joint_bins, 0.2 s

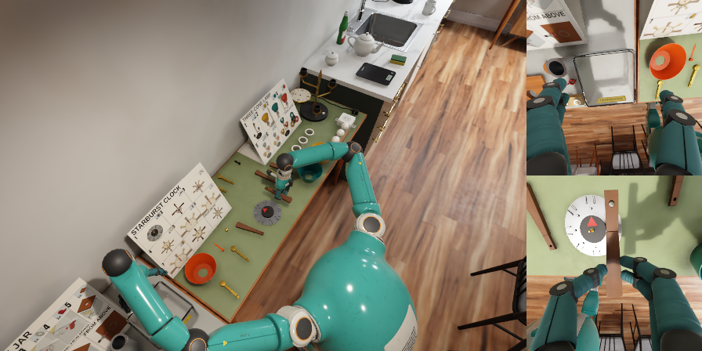R joints 128 75 -77 108 108 -94 141, 491 -188 132, 0 1 -100, 21 -98 -1, 16, tips 0 -18 145, 12 15 146, -12 16 147. L joints 157 88 -104 63 -73 114 -84, 519 481 291, 0 0 -100, 0 -100 0, 126, tips 0 75 145, 12 -74 147, -12 -74 147. Torso joints 324. Base. Camera 34 442 1298, 41 -45 -80, -74 -67 0

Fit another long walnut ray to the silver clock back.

128 128 128 128 128 128 128 3 128 128 128 128 128 128 128 128 128 128 128 128 128 128 128 128 255 128 128 128 128 128 128 128 128 128 128 127 139 127
